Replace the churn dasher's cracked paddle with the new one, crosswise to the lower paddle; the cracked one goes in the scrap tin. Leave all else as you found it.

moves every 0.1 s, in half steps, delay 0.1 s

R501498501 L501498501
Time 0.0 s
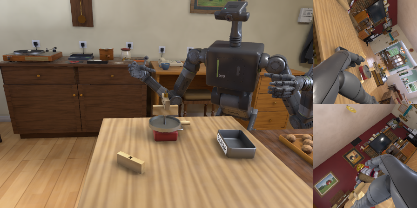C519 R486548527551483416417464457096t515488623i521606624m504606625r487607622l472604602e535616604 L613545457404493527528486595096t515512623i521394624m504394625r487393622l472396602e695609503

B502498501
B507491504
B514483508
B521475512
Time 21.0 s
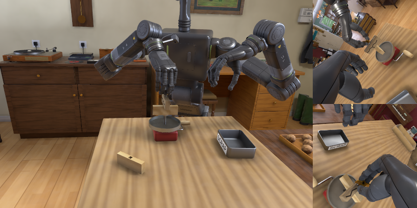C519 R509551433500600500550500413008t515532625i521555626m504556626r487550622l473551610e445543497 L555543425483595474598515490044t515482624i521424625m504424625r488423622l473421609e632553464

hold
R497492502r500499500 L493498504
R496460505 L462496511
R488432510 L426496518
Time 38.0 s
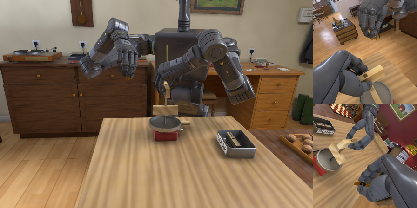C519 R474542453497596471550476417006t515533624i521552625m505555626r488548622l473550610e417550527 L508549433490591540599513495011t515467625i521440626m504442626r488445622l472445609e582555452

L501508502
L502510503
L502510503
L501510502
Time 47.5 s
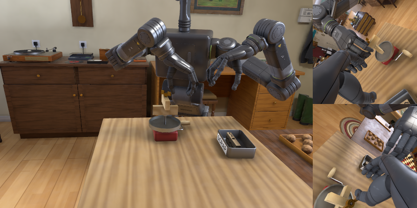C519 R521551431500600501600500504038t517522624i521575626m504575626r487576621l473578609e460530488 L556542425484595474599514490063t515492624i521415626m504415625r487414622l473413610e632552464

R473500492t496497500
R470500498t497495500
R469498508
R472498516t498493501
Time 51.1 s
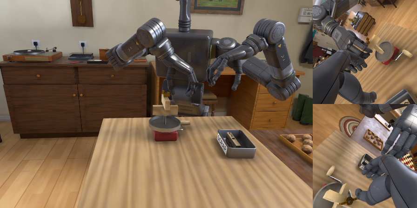C519 R520551430500600500600500503037t517523624i521575626m504575626r487576621l473578609e460530488 L556543425484595475599514490063t515492624i521415626m504415625r487414622l473413610e632552464

R471498500t497495500
R469500508t497494500
R472500516t498494500
R479498523t500494500
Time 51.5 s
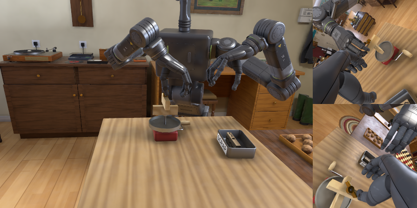C519 R514551429500600499600500503038t513522624i521575626m504575626r487576621l473578609e458530489 L556543425484595475599514490063t515492624i521415626m504415625r487414622l473413610e632552464

R488498529t502494501
R498498533
R505498533t504496501
R513498527t505499500
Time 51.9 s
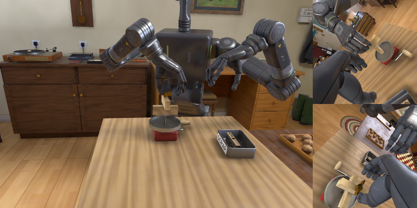C519 R511552433500600499600500504043t511517624i521575626m504575626r487576621l473578609e452533491 L555543425484595475599514490063t515492624i521415626m504415625r487414622l473413610e632552464

R522498522t506501500
R526498514t505503500
R528498506t505505500
R528498496t503507500
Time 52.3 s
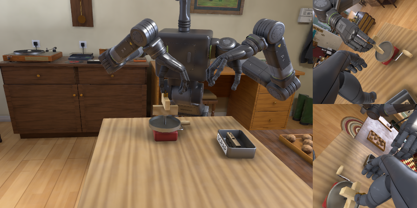C519 R515552438500600499600500503048t515512625i521575626m504575626r487576621l473578609e452535492 L555542425484595475599514490063t515492624i521415626m504415625r487414622l473413610e632552464

R526496488t502508499
R518496481t500509499
R511498476t498508499
R500498474
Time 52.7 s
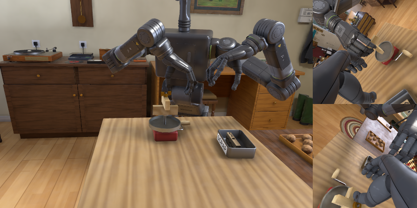C519 R521551435500600500600500503043t519517624i521575626m504575626r487576621l473578609e457533490 L556542425484595475599514490063t515492624i521415626m504415625r487414622l473413610e632552464

R492498474t496503500
R483498478t495501500
R477498484t495499500
R471498493t495497500e491488501
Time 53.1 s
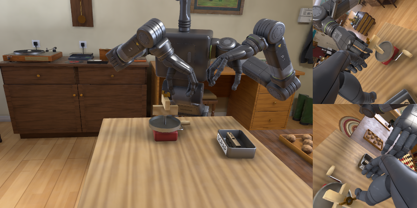C519 R520551430500600500600500503036t518524624i521575626m504575626r487576621l473578609e461531488 L556542425484595475599514490063t515492624i521415626m504415625r487414622l473413610e632552464

R469498501t496496500
R471498510t496494501
R473500518t498493501
R479500523t499492501
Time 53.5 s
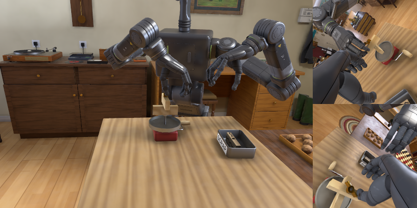C519 R514551429500600499600500503036t513524624i521575626m504575626r487576621l473578609e457530489 L556542425484595475599514490063t515492624i521415626m504415625r487414622l473413610e632552464

R488500529t501493501
R498498533t503494501
R504498531t504496500
R513496527t505498500
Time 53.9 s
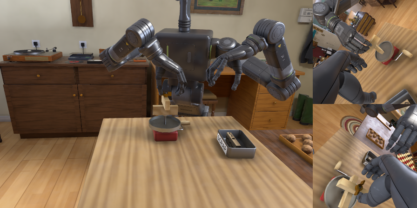C519 R512552434500600499600500503044t510517625i521575626m504575626r487576621l473578609e452533491 L555543425484595475599514490063t515492624i521415626m504415625r487414622l473413610e632552464

R522498522t506501500
R528498513t506503500
R530498506t505505500
R528498496t503506500
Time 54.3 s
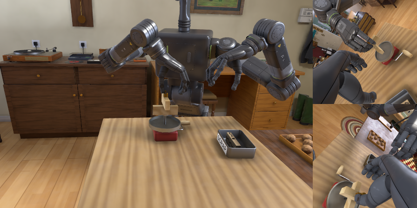C519 R515552438500600499600500504048t515512625i521575626m504575626r487576621l473578609e452534492 L555542425484595475599514490063t515492624i521415626m504415625r487414622l473413610e632552464

R526498488t502508499
R517498482t500509499
R509498477t498508499
R500498474
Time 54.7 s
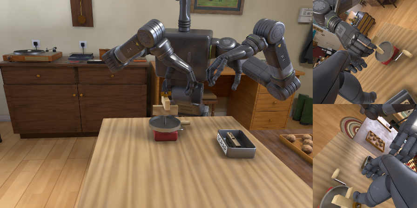C519 R521552435500600500600500503043t519517624i521575626m504575626r487576621l473578609e457533490 L556542425484595475599514490063t515492624i521415626m504415625r487414622l473413610e632552464

R492498474t496503500
R483498478t495501500
R476498485t494500500
R471498493t494498500
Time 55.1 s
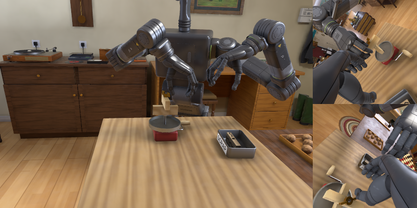C519 R520552430500600500600500503037t518523624i521575626m504575626r487576621l473578609e460531488 L556542425484595475599514490063t515492624i521415626m504415625r487414622l473413610e632552464

R468498499t495496500
R471498510t497495501
R473498518t499493501
R480498525t500493501
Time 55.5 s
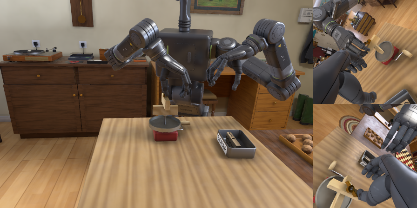C519 R514552429500600499600500503036t512524624i521575626m504575626r487576621l473578609e458531489 L556543425484595475599514490063t515492624i521415626m504415625r487414622l473413610e632552464

R488500529t501493501
R498498533t502494501e478506510
R506498532t504495500
R515498526t505498500
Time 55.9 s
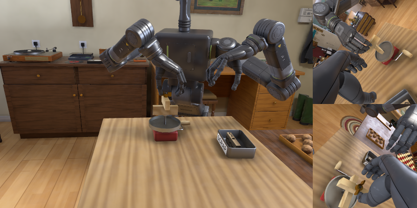C519 R511552434500600499600500503043t510517625i521575626m504575626r487576621l473578609e452533491 L555543425484595475599514490063t515492624i521415626m504415625r487414622l473413610e632552464

R517498518t506500500
R499498503t506503500
R477500491t505505500
R470502484t503505500
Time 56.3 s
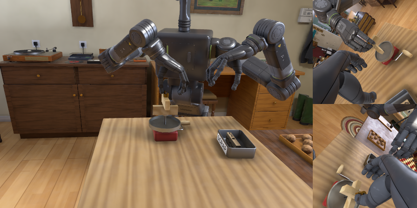C519 R513552437500600500600500504047t515513625i521575626m504575626r487576621l473578609e451534492 L556542425484595475599514490063t515492624i521415626m504415625r487414622l473413610e632552464

R478504481t499503500
R491504489t498502500
hold
hold
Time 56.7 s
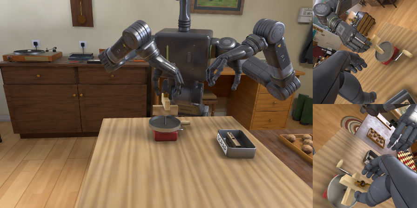C519 R509553433500600500600500503042t516518625i521575626m504575626r487576621l473578609e451534492 L555543425484595475599514490063t515492624i521415626m504415625r487414622l473413610e632552464

hold
R497498502
hold
R499498506500506500500t500506500i500495500m500494500r500495500l500494500
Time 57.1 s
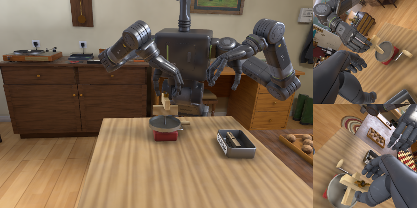C519 R509553433500600500600500503042t515519625i521575626m504575626r487576621l473578609e451534492 L556542425484595475599514490063t515492624i521415626m504415625r487414622l473413610e632552464

R501498509500518500500t500510500r500489500l500489500
R501500509500526500500t500505500i500494500m500494500l500495500
R502500506500526500500t500504500i500494500m500494500r500496500l500495500
R501498504500526500500t499500500i500499500m500499500r500499500
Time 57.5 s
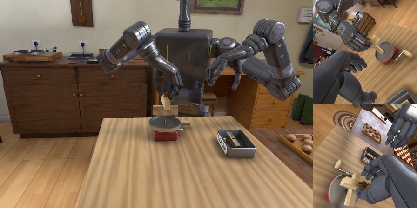C519 R509554434500600500599500490028t515526625i521569626m504568626r487566621l473570609e448535493 L556542425484595475599514490063t515492624i521415626m504415625r487414622l473413610e632552464

R502498503500528500500t500506499i500498499m500498499
R499498503500528500500t500502500i500498500
R499498503500526500500t500503499m500498499
R501498502500538500500t501506498i500496499m500497499r500495500l500495500e481498510
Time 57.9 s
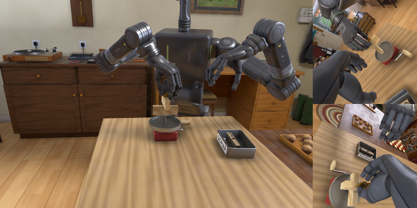C519 R510554434500600500595500470022t515529624i521566625m504566625r487566621l473567609e445537496 L556542425484595475599514490063t515492624i521415626m504415625r487414622l473413610e632552464

R503498501500558500500t501511497i500494498m500496499
R504496502500570500500t501500501i500500501m500500501r500501500l500501500
R504496499498574501500t501499501i500503501m500501501r500501500l500502500
R503498498498576501500t503504499i500501500m500499499r500498500l500499500
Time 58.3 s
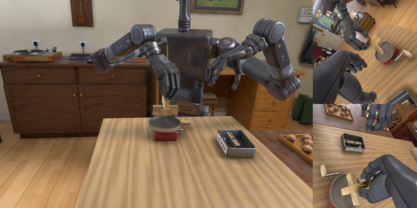C519 R510554434499600500574501432021t512528624i521563625m504566626r487563621l472565609e440536498 L555542425484595475599514490063t515492624i521415626m504415625r487414622l473413610e632552464

R502498499500572500500t504508498i500498499m500497499
R503498501501558497500t504506499i500499500m500499500
R503498501499540498500t503501500i500502500
R503498501500526500500
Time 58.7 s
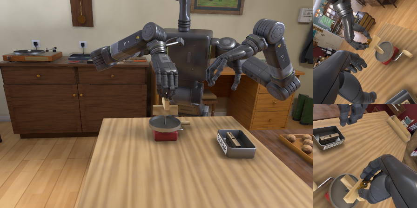C519 R510554433500600500535500406021t511528624i521563625m504565625r487561621l472563609e441534498 L555543425484595475599514490063t515492624i521415626m504415625r487414622l473413610e632552464

R502498503500520500500t504502500
R502498503500520500500t505504499
R501498502500520500500t506508499i500498500m500498499
R501498502502518499500i500497500
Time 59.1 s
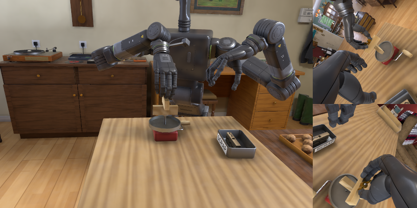C519 R510554433500600500519500402024t510527624i521565625m504566626r487560621l472563609e442533496 L555543425484595475599514490063t515492624i521415626m504415625r487414622l473413610e632552464

R499498503500492500500t506508499
hold
R499498503
hold
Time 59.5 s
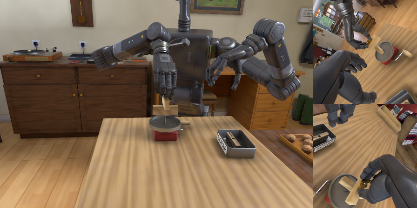C519 R510553433500600499521499402021t512528624i521562625m504565625r487560621l472563609e442534497 L555542425484595474599514490063t515492624i521415626m504415625r487414622l473413610e632552464

hold
R500498500502532499500t504500500i500504501m499500500
R501498497502558499500
R502498499500544500500
Rm500499500
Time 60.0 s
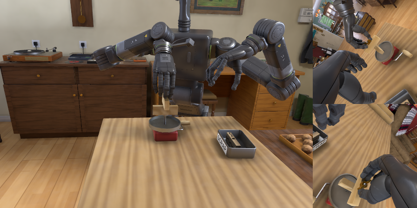C519 R510553433500600500500500400024t510526624i521565625m504566625r487560621l472563609e445533495 L556542425484595475599514490063t515492624i521415626m504415625r487414622l473413610e632552464

Rt506504500i500499500
Rt506505499i500498499
Rt506505499
Rt506506499i500498499m500498499r500505500l500505500
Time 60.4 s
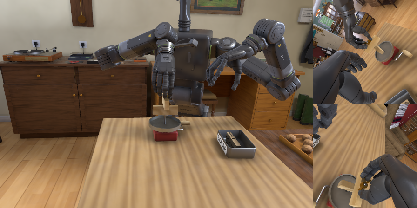C519 R510553433500600500494500400025t509526624i521565626m504566626r487560621l472563609e447532494 L555542425484595475599514490063t515492624i521415626m504415625r487414622l473413610e632552464

R499498503502490499500t505503500i500501500m500500499r500507501l500506500
R498496501502472499500t505494501i500510501m500508500r500512501l500511501
R498478501500470500500t505484501i500519501m500511501r500515501l499517501
R499446503500484500500t504482500i500519500m500517500r500517500l500518500
